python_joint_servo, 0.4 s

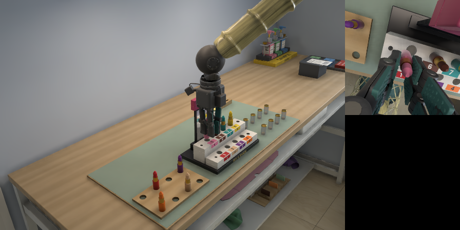R joints 145 17 33 112 -40 -52 48, 662 -75 996, -1 0 -100, 0 -100 0, 18. Torso joints 555. Base. Camera 82 685 1519, 63 -64 -44, -73 -68 -5
arm.servo_j([2.537, 0.296, 0.573, 1.948, -0.694, -0.912, 0.842])
arm.gripper.move(0.018)
torso.move(0.555)
base.move(0.000, 0.000, 0.000)

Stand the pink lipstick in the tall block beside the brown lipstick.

arm.servo_j([2.529, 0.301, 0.552, 1.945, -0.707, -0.901, 0.829])
arm.gripper.move(0.000)
